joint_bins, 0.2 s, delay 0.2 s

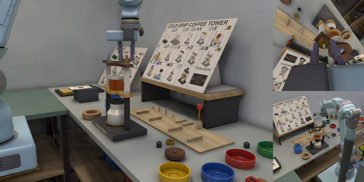R joints 19 16 6 102 -23 73 94, 499 -114 1082, 0 0 -100, -80 60 0, 27. Torso joints 501. Camera 115 -840 1146, 48 85 -21, 87 -49 0

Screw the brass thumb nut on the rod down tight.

117 125 113 132 133 125 204 67 128
